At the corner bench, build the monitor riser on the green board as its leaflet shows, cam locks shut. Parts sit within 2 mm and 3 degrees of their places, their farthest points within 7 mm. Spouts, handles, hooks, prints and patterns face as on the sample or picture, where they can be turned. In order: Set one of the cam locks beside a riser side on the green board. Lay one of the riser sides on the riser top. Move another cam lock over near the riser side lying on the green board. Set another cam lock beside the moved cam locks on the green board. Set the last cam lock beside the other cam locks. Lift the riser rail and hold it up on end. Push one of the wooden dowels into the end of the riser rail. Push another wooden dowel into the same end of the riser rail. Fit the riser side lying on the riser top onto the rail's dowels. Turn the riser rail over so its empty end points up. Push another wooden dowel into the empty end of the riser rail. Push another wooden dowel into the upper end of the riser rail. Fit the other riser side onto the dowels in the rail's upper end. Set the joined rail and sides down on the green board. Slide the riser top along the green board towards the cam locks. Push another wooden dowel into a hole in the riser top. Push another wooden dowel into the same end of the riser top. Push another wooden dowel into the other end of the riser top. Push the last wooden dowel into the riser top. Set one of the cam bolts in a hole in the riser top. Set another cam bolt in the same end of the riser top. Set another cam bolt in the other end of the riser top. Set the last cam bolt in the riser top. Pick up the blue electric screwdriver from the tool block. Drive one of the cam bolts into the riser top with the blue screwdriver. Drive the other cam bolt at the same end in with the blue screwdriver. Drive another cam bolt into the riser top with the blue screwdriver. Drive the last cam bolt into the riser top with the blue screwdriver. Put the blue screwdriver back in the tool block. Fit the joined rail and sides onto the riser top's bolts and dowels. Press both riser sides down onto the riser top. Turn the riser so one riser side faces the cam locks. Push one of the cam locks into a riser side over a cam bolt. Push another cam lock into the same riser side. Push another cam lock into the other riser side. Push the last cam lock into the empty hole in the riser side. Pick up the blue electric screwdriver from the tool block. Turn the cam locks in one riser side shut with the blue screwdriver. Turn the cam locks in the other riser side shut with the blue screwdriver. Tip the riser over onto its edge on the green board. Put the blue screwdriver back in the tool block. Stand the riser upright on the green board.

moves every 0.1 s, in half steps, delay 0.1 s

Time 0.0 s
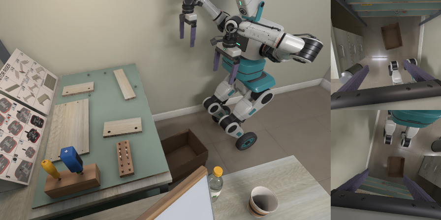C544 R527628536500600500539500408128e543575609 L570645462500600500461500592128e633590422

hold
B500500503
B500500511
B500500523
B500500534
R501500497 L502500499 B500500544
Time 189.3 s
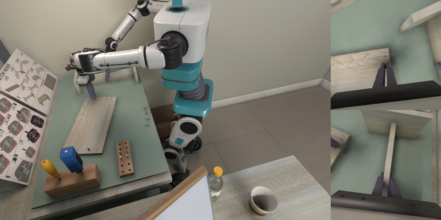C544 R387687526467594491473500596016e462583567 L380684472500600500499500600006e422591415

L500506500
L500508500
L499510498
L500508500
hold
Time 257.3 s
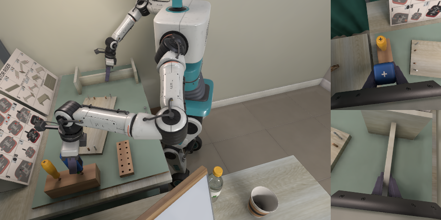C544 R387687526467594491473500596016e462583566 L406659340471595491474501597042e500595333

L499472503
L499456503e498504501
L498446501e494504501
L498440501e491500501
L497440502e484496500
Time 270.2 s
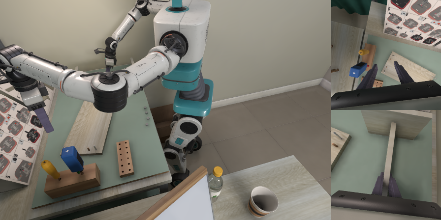C544 R386687526467594491473500596016e462582566 L381630369494600498434497575040e456571346

L470598532504484495500e462508527
L482620517503488498500e477522516
L486624513503492498500
L489622513502492496500
L491614512501492497500
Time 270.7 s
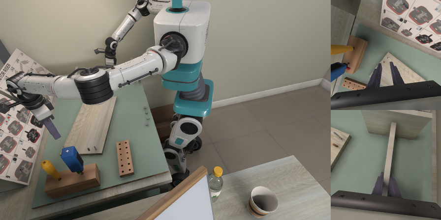C544 R386687526467594491473500596016e462583567 L375661375499600500426500567029e446577354

L492584510
L495552503500498500500
L497524502
L500506500
L500498500501500502500
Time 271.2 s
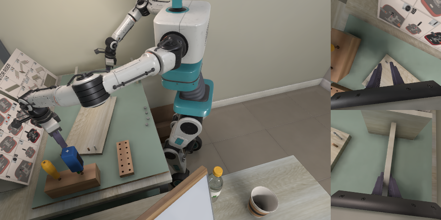C544 R386687526467594491473500596016e462583567 L374674377500600500424501565029e442582357

hold
hold
hold
L500504500
L500510500
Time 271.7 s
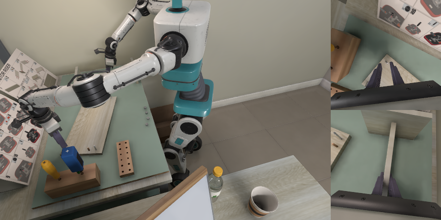C544 R386687526467594491473500596016e462583567 L374674377500600500424500565029e443582357

L500518500
L500526500
L500526500
L500522500500500500471e492502507
L500516500
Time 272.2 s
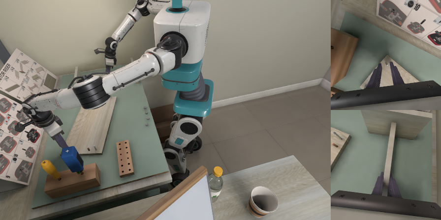C544 R386687526467594491473500596016e462583567 L374680377500600500424500565029e441584358

hold
L502504499
hold
L500500500
hold
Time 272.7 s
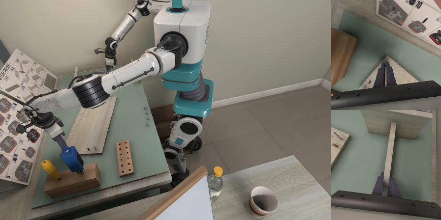C544 R386687526467594491473500596016e462583567 L374681377500600500424500565005e441584358

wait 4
L500502500
L500504500500502500500
L500506500500512500500
L500506500500528500500
L500508500500548500500
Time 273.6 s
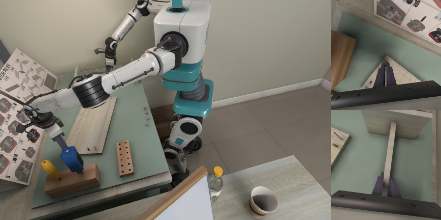C544 R386687526467594491473500596016e462583566 L374681377500600500428500570005e441585359

L500508500500562500500
L500508500502570499500
L500506500502574499500e498504501
L500508500500576500500
L500508500500576500500
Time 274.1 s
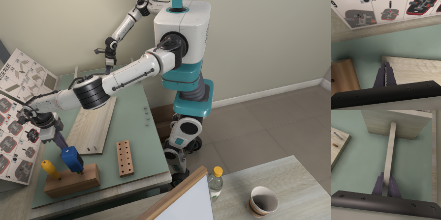C544 R386687526467594491473500596016e462583567 L374681377500600500482500598005e441586358

L500506500500574500500e500502500
L500506500501574502500
L500506500500572500500
L500506500500566500500
L500506500500548500500
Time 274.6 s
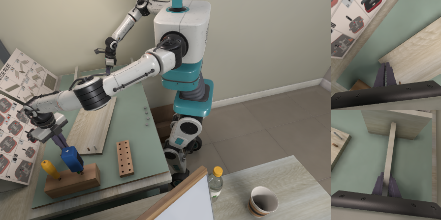C544 R386687526467594491473500596016e462583566 L374681377500600500553500585005e441587358

L500506500500530500500e497500502
L500506500500516500500
hold
hold
L500500500
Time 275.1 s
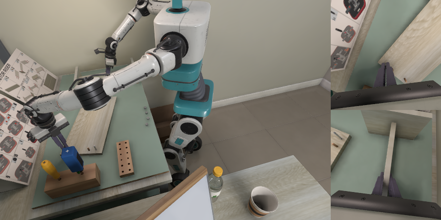C544 R386687526467594491473500596016e462583567 L374682377500600500565500576005e441586358

hold
hold
hold
L500500500500500500519
hold
hold
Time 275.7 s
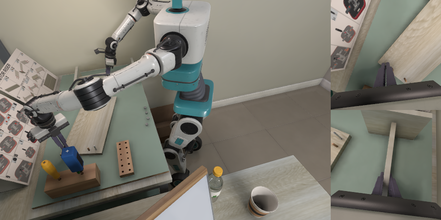C544 R386687526467594491473500596016e462583567 L374682377500600500565500576005e442586358

hold
hold
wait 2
L500496500
L500488500
L500470500
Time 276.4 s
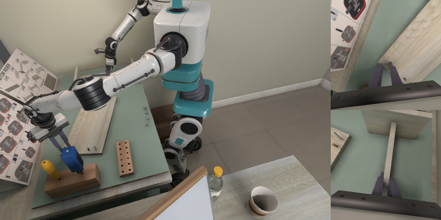C544 R386687526467594491473500596016e462583567 L374681377500600500565500576024e442586358

L500456500
L500460500
L500472500
L500484500
hold
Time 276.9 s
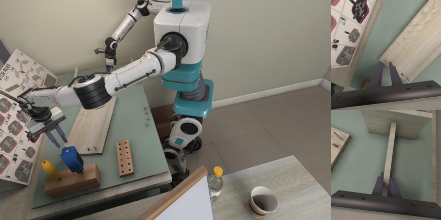C544 R386687526467594491473500596016e462583567 L374672377500600500565500576024e443583356

hold
hold
hold
L501484497500498500540
L504460495500494500540
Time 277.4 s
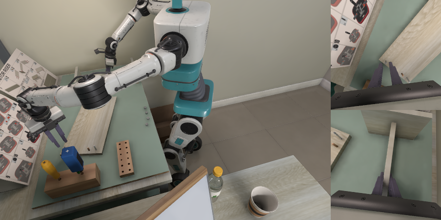C544 R386687526467594491473500596016e462583567 L374671376500600500564500576024e443583356

L508426490499490503540
L513400486499486505540e527466475
L513384486499484505523e533462476
L515382482500484504500
L525394471500478504500
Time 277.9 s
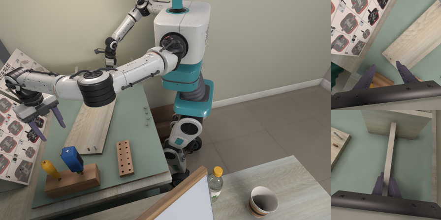C544 R386687526467594491473500596016e462583567 L377646373495600499555503583080e450576350

L536416458500470507500
L554450438501458513500
L569478420501448518500
L579494410505440520500
L581498409508438521500
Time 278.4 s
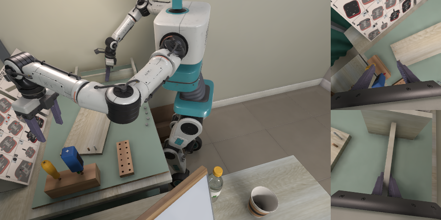C544 R386687526467594491473500596016e462583567 L391630357483598496519507598080e469579338

L573500415509440520500
L559500431508448518500
L533500462506468510500
L510500489
hold
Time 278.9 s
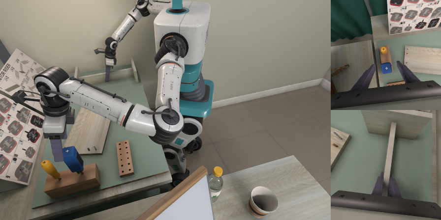C544 R386687526467594491473500596016e462583567 L407629340470595493474499597080e495594333

L500502500
hold
L500504500
L498512501498500501500
L501524502
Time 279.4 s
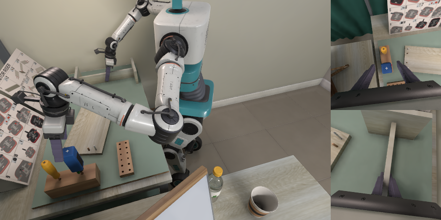C544 R386687526467594491473500596016e462583567 L406630340470595493474500597080e495594333

L503542501498500501500e517512502
L502556499e520516502
L500558500499500503500e520514502
L500558500e517510502
L500560500e514506501
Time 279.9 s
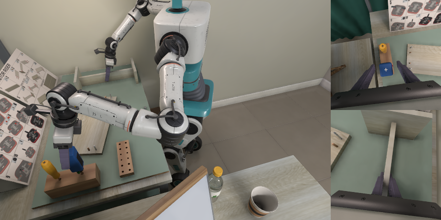C544 R386687526467594491473500596016e462583567 L407644340469595491474501597080e499597333

L500562500e510504501
L500554500e507502500
L500542500500500500460e503502501
L500526500500500500460
L499510498500500500460
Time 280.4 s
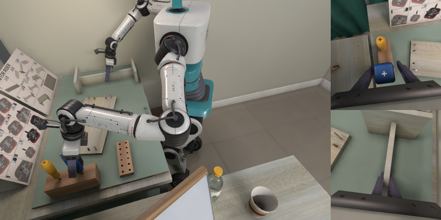C544 R386687526467594491473500596016e462583567 L407658340469595491474501597080e501598333

L500504500
L500500500500500500460
L500500500500500500460
L500500500500500500490
L500498500500500500490
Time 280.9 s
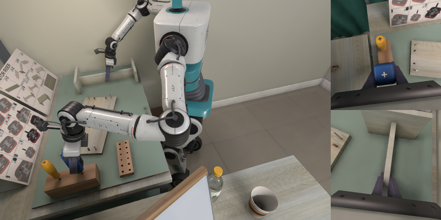C544 R386687526467594491473500596016e462583567 L407659340469595491474500597042e502598333

L500496500500500500490
L500484500
L501470502
L501456502
L501446502
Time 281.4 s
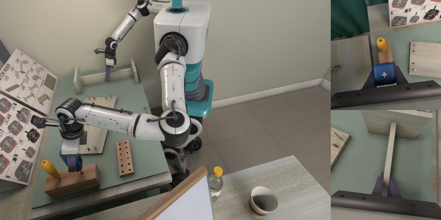C544 R386687526467594491473500596016e462583567 L407653340469595491474500597042e501598333

L501442502
L501444502e488500500
L495450507
L485460514500502500500
L473476525500504500500
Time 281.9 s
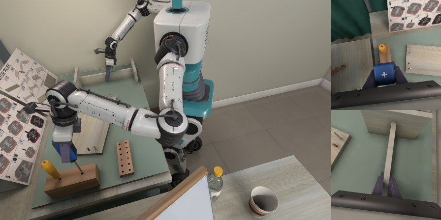C544 R386687526467594491473500596016e462583567 L405639342469595492475500597042e497596333

L462490538500504500500
L457496546500506500500
L456498547500506500500
L456500547500506500500
L456500547500506500500
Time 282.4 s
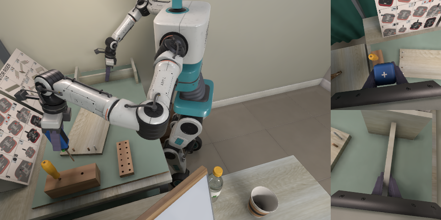C544 R386687526467594491473500596016e462583567 L395638352469595493479501598042e487589333

L456500547501506502500
L456500547501506502500
L456500547500506500500
L454500548500506500500
L454498548502506499500
